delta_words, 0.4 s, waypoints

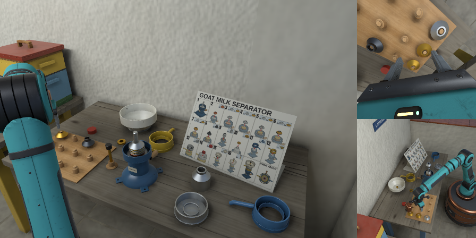R -589 610 983, 1 100 0, -93 1 -36, 74. Camera 724, 0 50 87, 100 0 0

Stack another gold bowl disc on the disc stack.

R left 32 down 45 away 14 tipaway 0
